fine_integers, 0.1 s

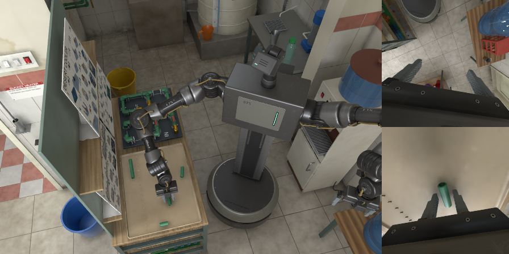R 519 -328 20, 17 12 -98, -57 82 0, 35. L 419 446 399, 0 0 -100, 0 100 0, 110. Camera 1038 70 1549, -53 -25 -81, -38 92 -3
51917,-32765,2019,-8741,28075,908,3547,41912,44644,39855,-2,-31414,6,11000

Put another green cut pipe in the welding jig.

51927,-32785,1993,-8733,28070,904,947,41904,44626,39863,-1,-31413,2,11000
